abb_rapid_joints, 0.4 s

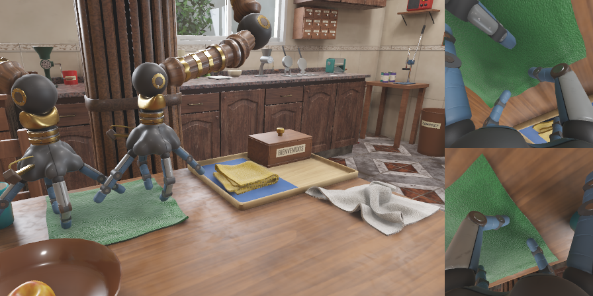R joints 83 50 -134 98 39 -62 -145, 420 -324 21, 0 3 -100, -99 -16 0, 62, tips 0 -41 179, 146 0 157, 0 41 179, -146 0 158. L joints 21 33 -102 83 32 -77 86, 435 -98 39, 0 -2 -100, -99 -17 0, 62, tips 0 41 179, 146 0 157, 0 -41 179, -146 0 158. Torso joints 608. Base. Camera 1167 -307 389, -83 47 -30, 49 87 0
T_ROB_R: MoveAbsJ [83.4,50.3,-134.5,97.9,38.9,-62.5,-145.3], vmax, fine, tool0;
T_ROB_R: g_MoveTo 62.1;
T_ROB_R: Set_thumb [0.0,-41.1,179.0];
T_ROB_R: Set_index [145.9,0.1,157.5];
T_ROB_R: Set_middle [-0.4,40.6,179.0];
T_ROB_R: Set_ring [-146.0,0.0,157.6];
T_ROB_L: MoveAbsJ [21.1,32.5,-102.3,83.4,32.5,-76.6,85.5], vmax, fine, tool0;
T_ROB_L: g_MoveTo 62.1;
T_ROB_L: Set_thumb [0.0,40.8,179.2];
T_ROB_L: Set_index [146.2,0.0,157.3];
T_ROB_L: Set_middle [0.2,-40.9,179.1];
T_ROB_L: Set_ring [-145.5,0.2,157.9];
Set_torso [608.3];
Set_base [0.0,0.0,0.0];

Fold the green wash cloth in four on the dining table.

T_ROB_R: MoveAbsJ [83.6,50.6,-134.6,97.7,39.1,-62.0,-145.7], vmax, fine, tool0;
T_ROB_R: g_MoveTo 63.9;
T_ROB_R: Set_thumb [0.0,-41.5,179.1];
T_ROB_R: Set_index [145.7,0.2,157.6];
T_ROB_R: Set_middle [1.6,42.6,179.0];
T_ROB_R: Set_ring [-146.2,0.0,157.5];
T_ROB_L: MoveAbsJ [19.7,32.0,-101.5,81.3,32.1,-75.2,85.2], vmax, fine, tool0;
T_ROB_L: g_MoveTo 62.6;
T_ROB_L: Set_thumb [0.0,41.0,179.2];
T_ROB_L: Set_index [146.4,0.0,157.7];
T_ROB_L: Set_middle [0.2,-41.3,178.8];
T_ROB_L: Set_ring [-146.4,0.2,157.4];
Set_base [0.1,-0.1,0.0];
